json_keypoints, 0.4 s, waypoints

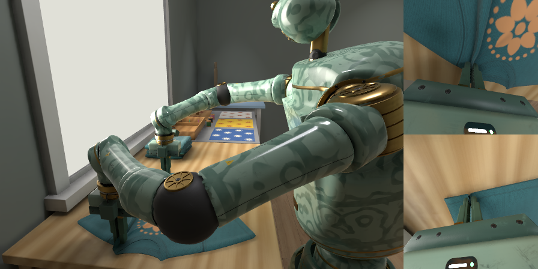R 595 -197 15, 1 -1 -100, -100 1 -1, 5. L 599 185 14, 0 -1 -100, -100 1 0, 5. Base. Camera 320 683 419, 15 -95 -27, -99 -15 -1
{"right": {"points": [594.3, -196.5, 134.6, 607.7, -197.2, 14.6, 582.3, -197.0, 14.5]}, "left": {"points": [599.0, 186.5, 134.4, 586.6, 185.1, 14.3, 611.7, 184.9, 14.4]}, "base": [0.0, 0.0, 0.000]}

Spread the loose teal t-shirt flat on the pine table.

{"right": {"points": [595.6, -197.3, 133.9, 609.3, -198.0, 14.0, 582.9, -197.8, 13.9]}, "left": {"points": [599.4, 187.8, 133.8, 586.4, 186.5, 13.8, 612.7, 186.4, 13.8]}}
